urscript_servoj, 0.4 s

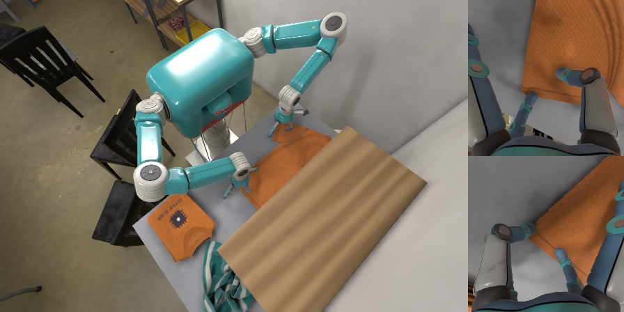R joints 102 53 -98 110 98 -69 75, 431 -161 16, 0 -1 -100, 100 0 0, 40, tips 0 -27 123, 96 0 108, 0 27 123, -93 0 111. L joints 105 61 -103 131 -87 63 88, 348 186 15, 0 -1 -100, 100 2 0, 40, tips 0 27 123, 96 0 108, 0 -27 123, -96 0 109. Torso joints 323. Base. Camera 680 -334 949, -36 23 -90, 65 75 -7
servoj([1.7752, 0.9181, -1.7078, 1.9283, 1.7172, -1.1967, 1.3025]) # right
rq_move(173) # right
set_thumb([0.000, -0.027, 0.123]) # right
set_index([0.096, 0.000, 0.108]) # right
set_middle([0.000, 0.027, 0.123]) # right
set_ring([-0.093, 0.000, 0.111]) # right
servoj([1.8370, 1.0632, -1.7980, 2.2848, -1.5167, 1.1046, 1.5442]) # left
rq_move(174) # left
set_thumb([0.000, 0.027, 0.123]) # left
set_index([0.096, 0.000, 0.108]) # left
set_middle([0.000, -0.027, 0.123]) # left
set_ring([-0.096, 0.000, 0.109]) # left
set_torso([0.323])
set_base([0.000, 0.000, 0.0000])

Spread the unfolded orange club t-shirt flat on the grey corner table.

servoj([1.7651, 0.9112, -1.7125, 1.9243, 1.7057, -1.1889, 1.3049]) # right
set_ring([-0.096, 0.000, 0.108]) # right
servoj([1.8276, 1.0566, -1.8024, 2.2786, -1.5279, 1.0999, 1.5454]) # left
set_index([0.095, 0.000, 0.109]) # left
set_ring([-0.095, 0.000, 0.109]) # left
